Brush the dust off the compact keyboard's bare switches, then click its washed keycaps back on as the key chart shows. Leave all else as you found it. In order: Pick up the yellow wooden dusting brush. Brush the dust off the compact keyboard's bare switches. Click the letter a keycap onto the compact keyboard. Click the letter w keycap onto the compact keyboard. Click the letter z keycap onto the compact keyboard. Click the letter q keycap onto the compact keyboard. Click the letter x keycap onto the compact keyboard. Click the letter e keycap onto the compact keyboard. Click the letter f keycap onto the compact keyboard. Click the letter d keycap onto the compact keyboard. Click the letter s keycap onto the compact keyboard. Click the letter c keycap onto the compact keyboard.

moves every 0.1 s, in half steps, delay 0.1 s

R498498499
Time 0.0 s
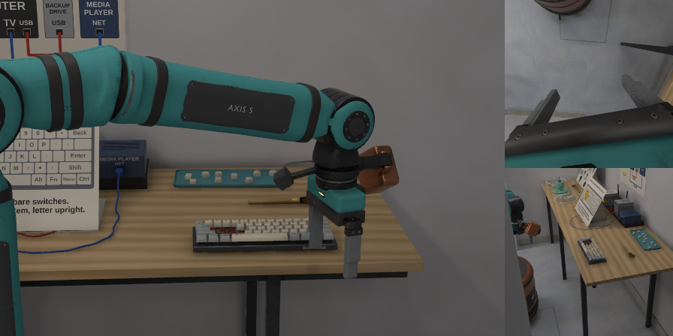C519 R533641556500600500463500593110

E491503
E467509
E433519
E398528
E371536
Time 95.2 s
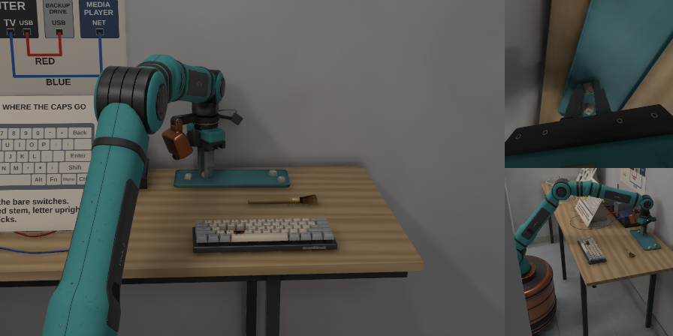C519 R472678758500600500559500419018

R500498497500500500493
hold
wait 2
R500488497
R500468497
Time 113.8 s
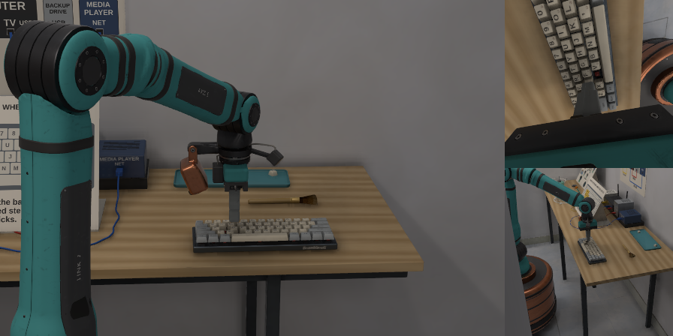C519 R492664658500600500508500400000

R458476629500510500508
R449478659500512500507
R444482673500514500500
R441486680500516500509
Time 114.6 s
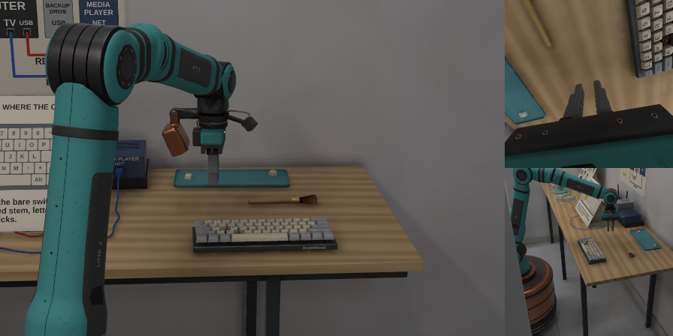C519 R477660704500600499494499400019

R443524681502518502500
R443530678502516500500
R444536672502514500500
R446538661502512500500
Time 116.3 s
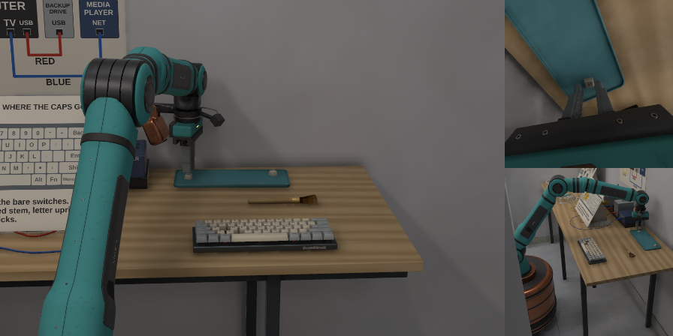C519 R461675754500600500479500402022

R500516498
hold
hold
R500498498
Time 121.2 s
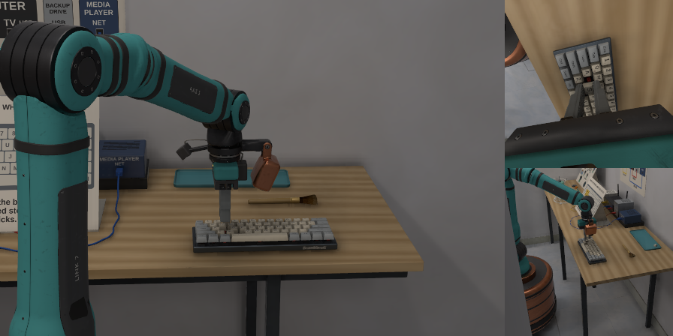C519 R487665657500600500491500600017

hold
R500510500
R500522500
R500530498
R500530498
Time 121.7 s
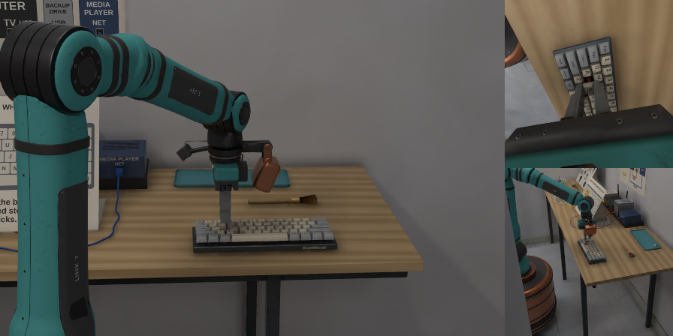C519 R487667657500600500491500600017

R500520498
R500512498
hold
R500502498500500500514
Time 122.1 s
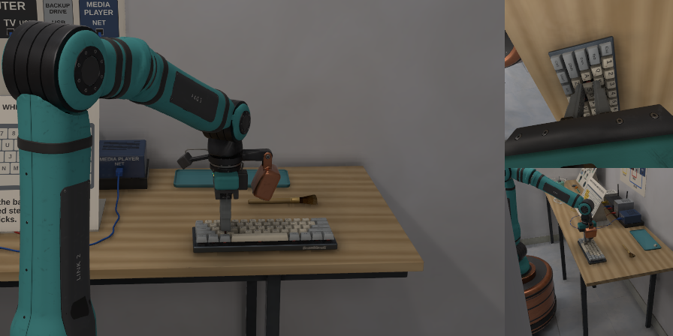C519 R487671657500600500491500600017

R500500498500500500504
hold
hold
hold
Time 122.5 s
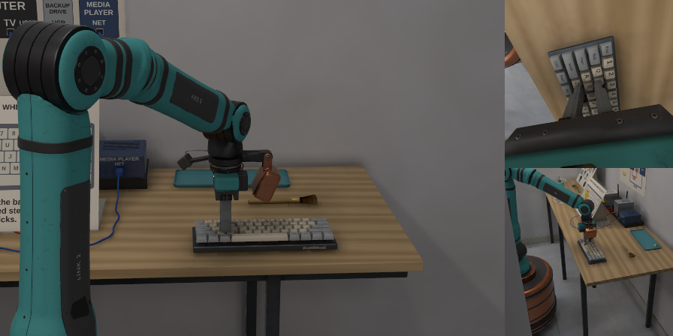C519 R487671657500600500491500600021

hold
hold
R498490498
R498482498
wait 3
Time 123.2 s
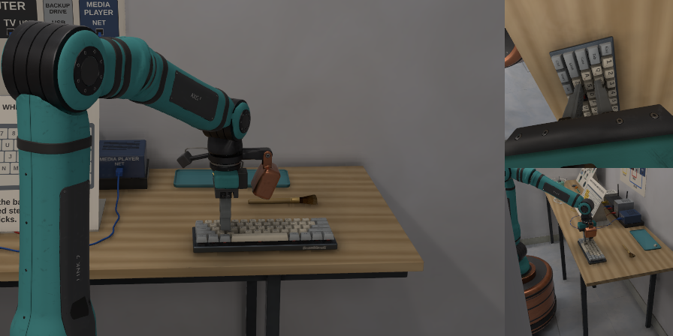C519 R487669657500600500491500600021

hold
R500498498500500500479
hold
hold
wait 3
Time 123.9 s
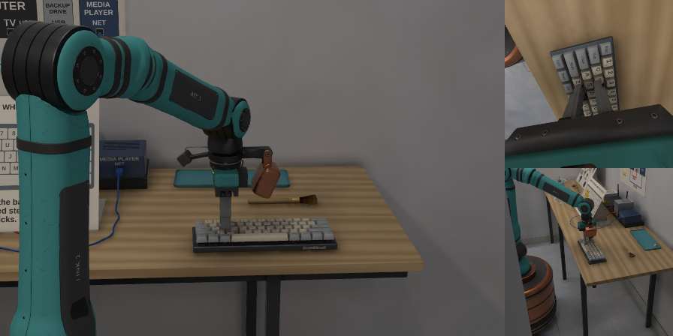C519 R487669657500600500491500600006

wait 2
R500500500
R500508498
R500512498
R500514498
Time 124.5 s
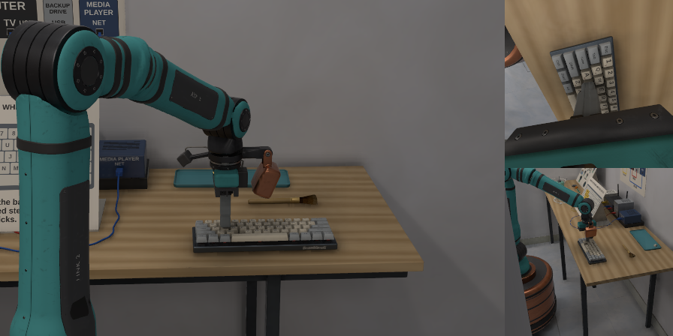C519 R487670657500600500491500600000

R500512498
R498510498
R498508498
hold
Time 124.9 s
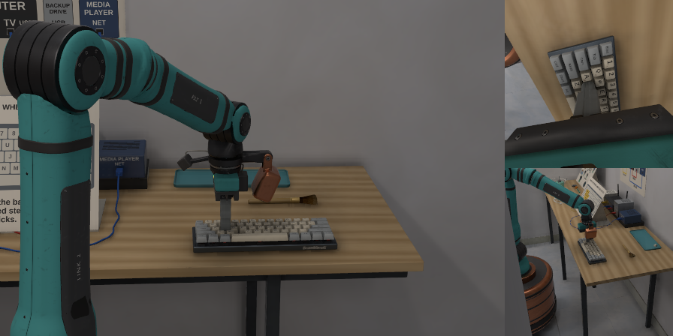C519 R487671657500600500491500600000

hold
R498480498
R498458498
R498444498
R500444502500496500500
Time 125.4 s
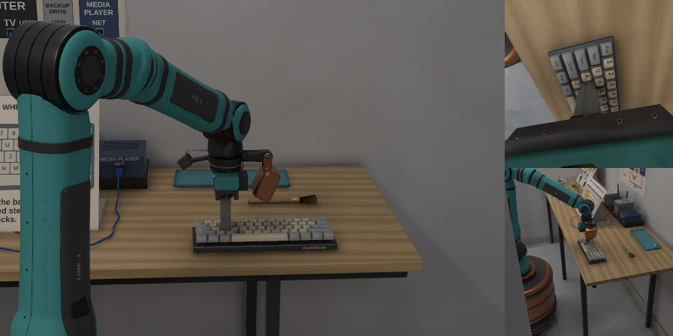C519 R487669657500600500491500600000

R508460527500474500500
R515474558500448500514
R524480589500420500506
R529484609500402500500
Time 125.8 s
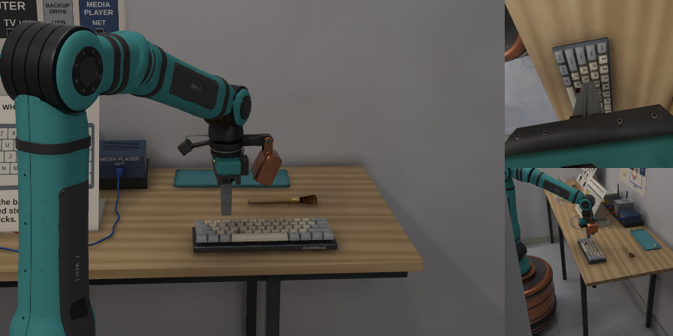C519 R488663661500600500477500597014

R529484619500392500500
R529486621502386501507
R529488618502386501500
R529488616502386501508
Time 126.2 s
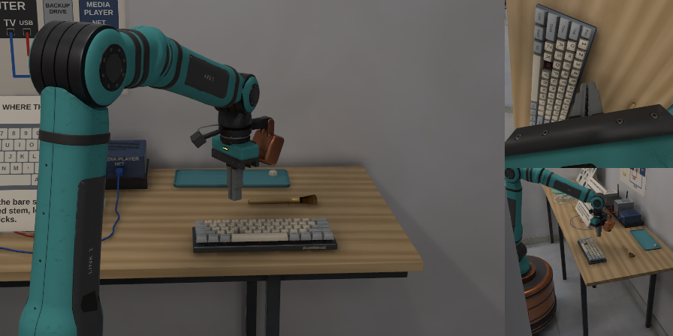C519 R493661679500600499429501570008

R529492612500386500500
R528494607500386500500
R527498604502384499500
R526498601502384501505
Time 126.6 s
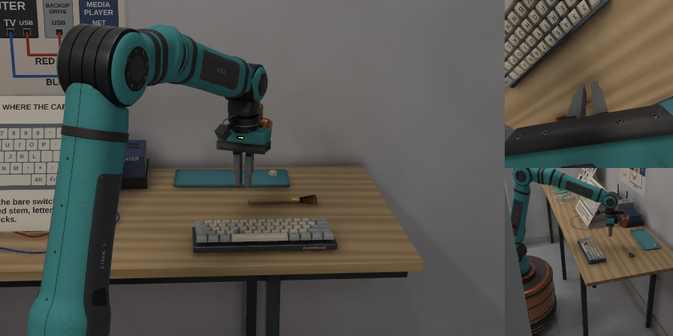C519 R497660697500600499402500517011

R526500598502386502500
R525502598502386500503
R526504598502386500500
R525508599500386500503
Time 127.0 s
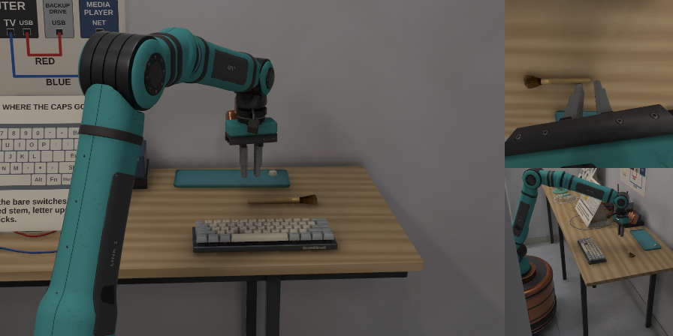C519 R501660712500600500409500458019

R526510601500386500500
R528512605500386500500
R529514608500384500500
R529518611500384500500
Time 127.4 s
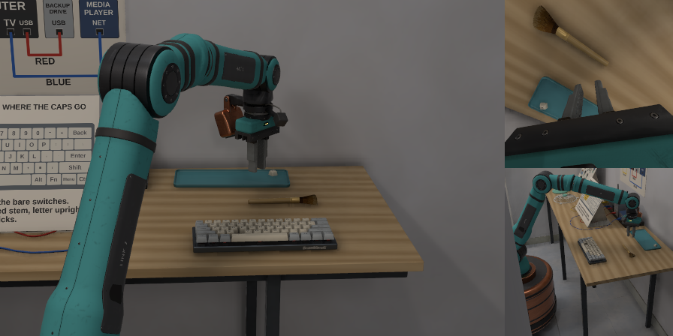C519 R505662728500600500449500414022

R531522616500384500500
R531526620500386500500
R530526619502390500500
R528526610502398500500
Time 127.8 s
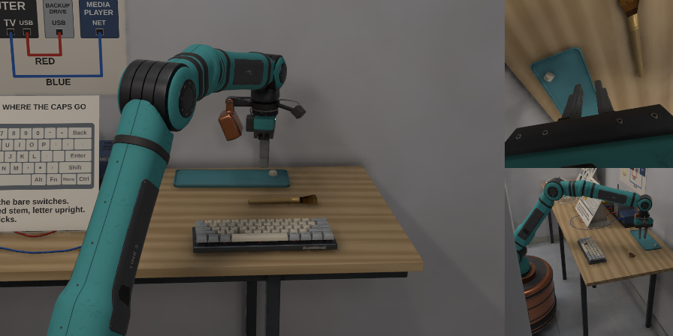C519 R510665746500600499507499400022

R523524590502416500500
R518520568500436500500
R511514540500462500500
R506506519500480500500
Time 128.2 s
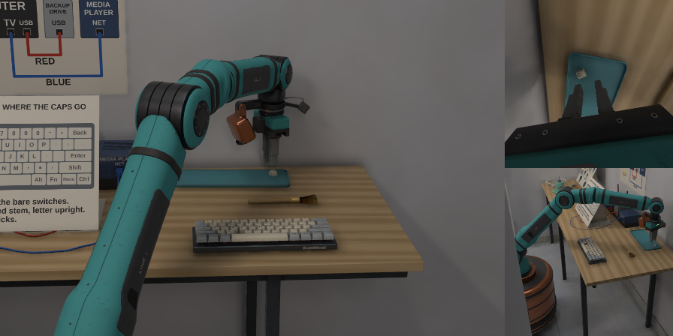C519 R513669760500600500549500413022

hold
hold
hold
hold
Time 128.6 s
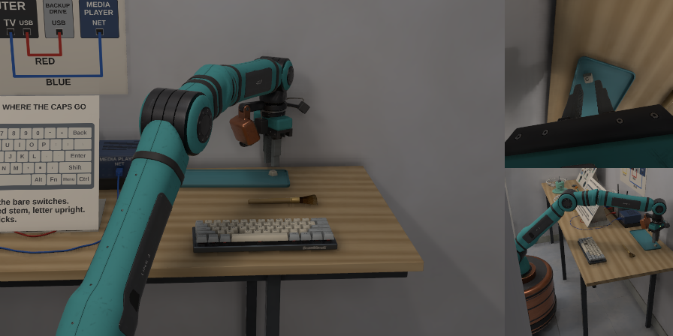C519 R514670762500600500554500416022

R501512498
R501528498
R503538499
R501538498
R501528498
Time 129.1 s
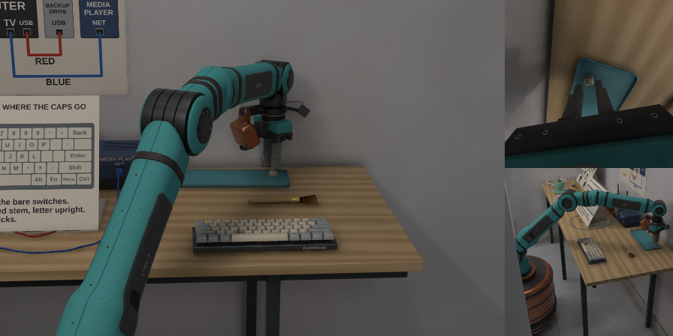C519 R514674762500600500554500416022

R499516497
R499506497
hold
hold
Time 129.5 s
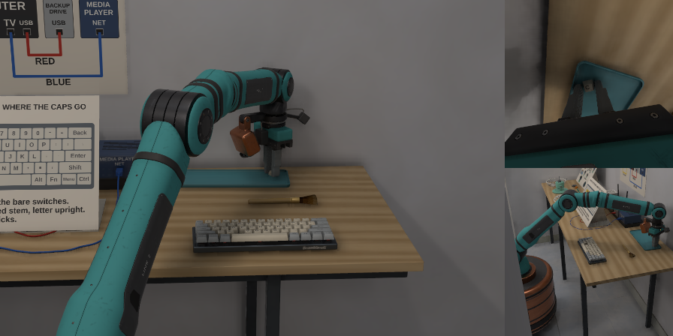C519 R514678762500600500554500416022

R499498497500502500497
R501498498500502500496
hold
R501496498502500501497
